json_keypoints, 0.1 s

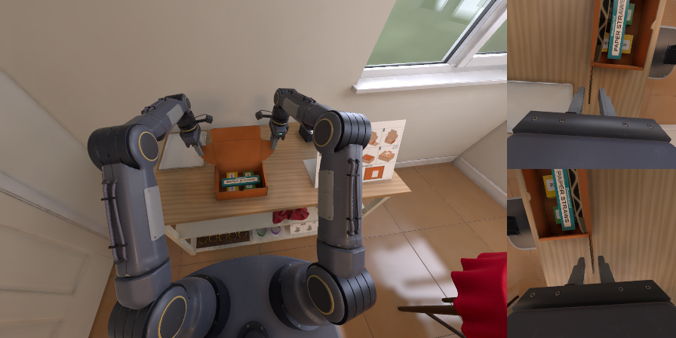R 618 -162 189, -2 13 -99, 100 0 -2, 24. L 616 165 188, -3 -13 -99, -100 1 2, 26. Base. Head -6 51. Camera 50 -9 729, 62 -7 -78, -11 -99 0
{"right": {"points": [620.1, -178.0, 307.8, 595.7, -162.0, 189.3, 640.1, -162.1, 188.5]}, "left": {"points": [619.2, 180.0, 307.3, 593.2, 165.0, 188.9, 639.2, 164.6, 187.8]}, "base": [0.0, 0.0, 0.000], "head": [-0.113, 0.889]}

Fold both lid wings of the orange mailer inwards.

{"right": {"points": [619.2, -177.9, 307.4, 606.8, -161.8, 188.7, 627.2, -162.0, 188.3]}, "left": {"points": [618.7, 180.3, 307.4, 605.8, 165.0, 188.6, 625.8, 165.0, 188.1]}}
